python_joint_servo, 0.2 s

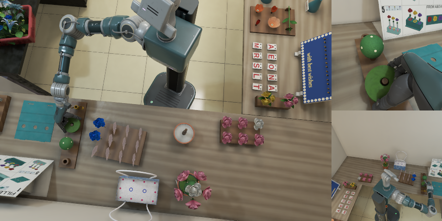R joints 39 70 -54 95 67 -34 52, 585 -315 46, 14 48 -87, 95 -30 -1, 64, tips 15 -8 124, 15 98 126, 6 44 66, -10 41 60, -22 41 54. Torso joints 693. Base. Camera 495 241 1238, -19 -11 -97, -49 87 0
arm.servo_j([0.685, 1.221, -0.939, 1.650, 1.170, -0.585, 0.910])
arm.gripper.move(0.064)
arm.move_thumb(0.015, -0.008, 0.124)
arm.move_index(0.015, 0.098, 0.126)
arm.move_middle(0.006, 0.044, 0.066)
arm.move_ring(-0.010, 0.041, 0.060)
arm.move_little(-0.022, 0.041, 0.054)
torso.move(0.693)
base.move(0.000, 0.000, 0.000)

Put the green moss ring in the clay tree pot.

arm.servo_j([0.712, 1.241, -0.922, 1.679, 1.192, -0.628, 0.912])
arm.gripper.move(0.056)
arm.move_thumb(0.015, -0.002, 0.126)
arm.move_index(0.015, 0.095, 0.127)
arm.move_ring(-0.010, 0.041, 0.059)
arm.move_little(-0.021, 0.040, 0.054)
